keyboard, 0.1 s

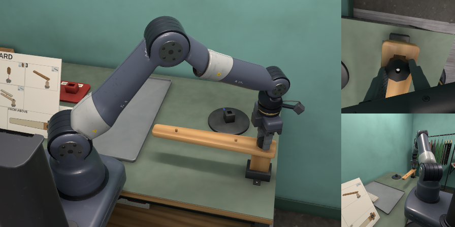R 268 854 878, 0 100 0, 18 0 -98, 38. Base. Camera 1008, -1 64 77, 100 2 0

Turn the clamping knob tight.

> e11 x38
